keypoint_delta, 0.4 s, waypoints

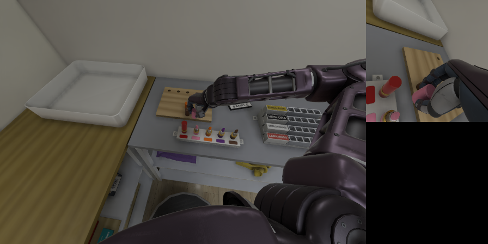R 46 410 337, 0 100 0, -59 0 81, 16, tips 13 24 104, 20 52 105, 5 53 105, -8 35 48, -18 34 43. Head -14 54. Camera 527, 0 81 58, 100 0 0

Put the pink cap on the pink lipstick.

R512508467494500513505501485t501514496i499492498m500493497r500500501l500500500
